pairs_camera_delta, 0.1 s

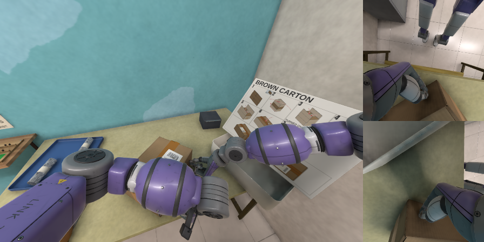R 48 193 558, -82 -1 57, 12 97 20, 0, tips 15 42 124, 17 54 126, 7 44 68, -10 42 61. L -39 292 427, -77 13 62, -43 -82 -37, 0, tips 14 -41 123, 18 -52 125, 6 -44 68, -10 -41 60. Base. Camera 547, 0 -80 -60

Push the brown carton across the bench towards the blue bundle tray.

R: position x=-21 y=-7 z=+8 rotation rx=+1.7 ry=+0.3 rz=+0.1 thumb thumb_x=+0 thumb_y=+4 thumb_z=-2 index index_x=+1 index_y=-4 index_z=-1 middle middle_x=+0 middle_y=+0 middle_z=+0 ring ring_x=+0 ring_y=+0 ring_z=+1 | L: position x=-29 y=-8 z=+12 rotation rx=+1.9 ry=-0.5 rz=-1.2 thumb thumb_x=+1 thumb_y=-3 thumb_z=-1 index index_x=+0 index_y=+2 index_z=-1 middle middle_x=+0 middle_y=+0 middle_z=+0 ring ring_x=+0 ring_y=+0 ring_z=-1 | base forward=+0 left=+0 turn_left=+0.0
